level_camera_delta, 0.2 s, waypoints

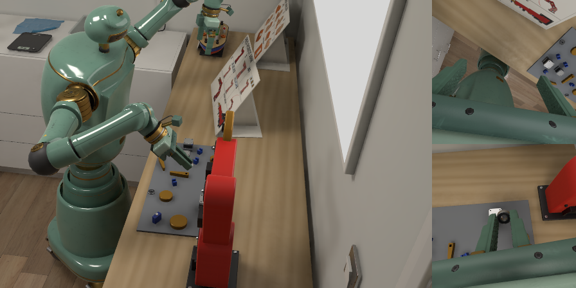R -28 906 1140, 70 71 -7, 2 -11 -99, 19. L 4 786 1729, -14 99 1, 28 5 -96, 110. Base. Camera 1128, 4 59 81, 100 -6 0

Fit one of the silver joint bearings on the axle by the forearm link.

R501466480501503481481 L500500500 B500500500
